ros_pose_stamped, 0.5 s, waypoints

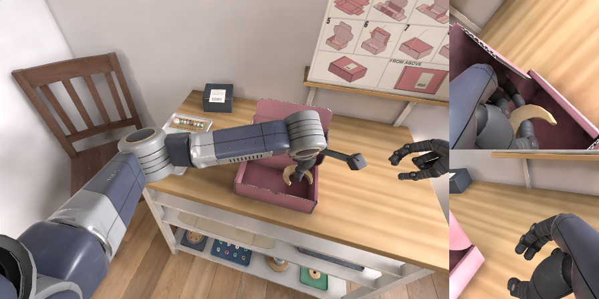R 521 -327 932, -5 71 -71, 100 7 0, 31, tips 15 24 125, 24 70 125, 7 70 126, -10 40 66, -21 39 60. L 516 -114 862, -5 2 -100, -93 36 5, 9, tips 17 -30 107, 18 -62 108, 6 -45 63, -10 -43 56, -22 -42 51. Base. Head 12 46. Camera 112 15 1337, 68 14 -72, 21 -98 0
right_pose: {position: {x: 0.5206, y: -0.3273, z: 0.9320}, orientation: {x: -0.631, y: -0.675, z: -0.262, w: 0.279}}
right_gripper: {position: 0.0313}
right_thumb: {thumb_x: 0.0150, thumb_y: 0.0236, thumb_z: 0.1245}
right_index: {index_x: 0.0239, index_y: 0.0699, index_z: 0.1252}
right_middle: {middle_x: 0.0068, middle_y: 0.0699, middle_z: 0.1255}
right_ring: {ring_x: -0.0099, ring_y: 0.0400, ring_z: 0.0659}
right_little: {little_x: -0.0210, little_y: 0.0390, little_z: 0.0598}
left_pose: {position: {x: 0.5164, y: -0.1136, z: 0.8619}, orientation: {x: 0.567, y: -0.823, z: -0.020, w: 0.016}}
left_gripper: {position: 0.0089}
left_thumb: {thumb_x: 0.0169, thumb_y: -0.0299, thumb_z: 0.1068}
left_index: {index_x: 0.0177, index_y: -0.0622, index_z: 0.1083}
left_middle: {middle_x: 0.0063, middle_y: -0.0453, middle_z: 0.0627}
left_ring: {ring_x: -0.0099, ring_y: -0.0429, ring_z: 0.0560}
left_little: {little_x: -0.0219, little_y: -0.0419, little_z: 0.0506}
base: {forward: 0.0000, left: 0.0000, turn_left: 0.000}
head: {pan: 0.208, tilt: 0.803}

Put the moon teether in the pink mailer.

right_pose: {position: {x: 0.5205, y: -0.3272, z: 0.9321}, orientation: {x: -0.631, y: -0.675, z: -0.262, w: 0.279}}
right_gripper: {position: 0.0318}
right_thumb: {thumb_x: 0.0152, thumb_y: 0.0235, thumb_z: 0.1246}
right_index: {index_x: 0.0239, index_y: 0.0701, index_z: 0.1252}
right_middle: {middle_x: 0.0068, middle_y: 0.0698, middle_z: 0.1255}
right_little: {little_x: -0.0216, little_y: 0.0387, little_z: 0.0599}
left_pose: {position: {x: 0.5165, y: -0.1139, z: 0.8047}, orientation: {x: 0.567, y: -0.823, z: -0.021, w: 0.016}}
left_gripper: {position: 0.0000}
left_thumb: {thumb_x: 0.0162, thumb_y: -0.0336, thumb_z: 0.1040}
left_index: {index_x: 0.0190, index_y: -0.0545, index_z: 0.1054}
left_middle: {middle_x: 0.0063, middle_y: -0.0453, middle_z: 0.0626}
left_ring: {ring_x: -0.0102, ring_y: -0.0423, ring_z: 0.0563}
left_little: {little_x: -0.0214, little_y: -0.0414, little_z: 0.0509}
